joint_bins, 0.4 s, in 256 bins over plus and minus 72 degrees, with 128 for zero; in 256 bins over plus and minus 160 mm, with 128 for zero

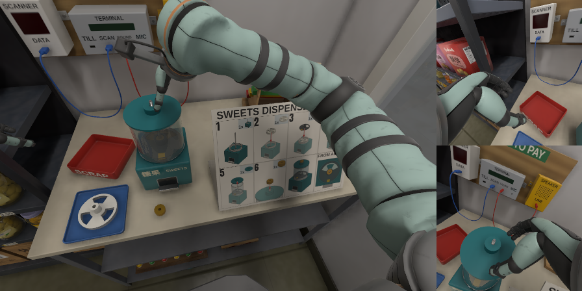R joints 82 43 -44 113 92 -119 137, 515 -33 318, 12 39 -91, 97 -25 1, 64, tips 12 1 105, 18 78 105, 4 77 105. L joints 48 62 -17 132 88 -126 153, 497 241 286, 40 -41 -82, -70 -71 1, 46, tips 13 -10 105, 18 -68 105, 3 -69 105. Torso joints 245. Base. Head -19 42. Camera 136 -26 568, 61 -24 -75, -32 -95 4

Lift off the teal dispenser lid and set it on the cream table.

128 124 125 119 122 129 133 201 128 128 128 128 128 128 128 128 128 128 128 128 128 128 128 128 147 128 128 128 128 128 128 128 128 128 128 128 128 128 128 128
